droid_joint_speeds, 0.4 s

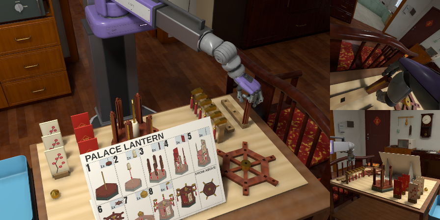R joints -20 85 226 18 -52 -30, 783 329 943, 0 0 -100, 73 68 0, 38, tips 15 21 122, 23 74 123, 6 74 123, -8 31 78, -18 32 70. Torso joints 703. Base. Camera 1677 -376 1803, -72 28 -64, 37 93 -1

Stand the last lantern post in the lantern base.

[0.00, 0.00, -0.003, 0.00, 0.00, 0.00, 0.66, 0.002, 0.025, 0.000, -0.003, -0.010, 0.000, -0.005, -0.007, 0.002, 0.000, 0.000, 0.000, 0.000, 0.000, 0.000, 0.000, 0.000, 0.000, 0.000]
